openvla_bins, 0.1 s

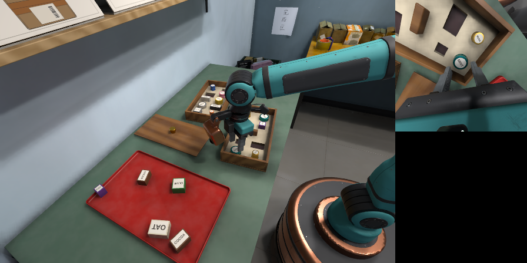R 140 43 708, 7 75 66, 40 59 -71, 45. Base. Camera 584, -7 -75 -66

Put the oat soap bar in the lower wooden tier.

118 130 117 128 131 131 105 128 128 128
